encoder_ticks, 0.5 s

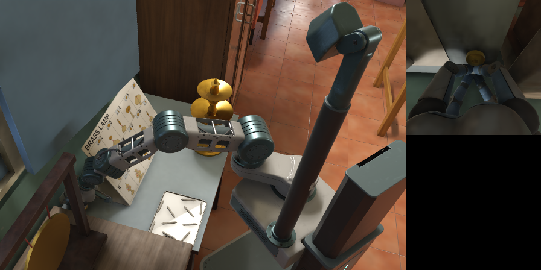R joints -41 -26 69 64 14 23 -28, 496 621 23, 37 27 -89, 1 96 29, 8, tips 0 -14 158, 13 0 158, 0 13 158, -14 0 157. Torso joints 572. Base. Camera -376 748 1217, 55 -43 -72, -56 -83 7
1585,1756,2835,2773,2212,2304,1728,8,0,-14,158,13,0,158,0,13,158,-14,0,157,572,0,0,2048

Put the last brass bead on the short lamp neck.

1619,1692,2755,2929,2205,2267,1774,8,0,-14,158,13,0,158,0,13,158,-14,0,157,572,0,0,2048
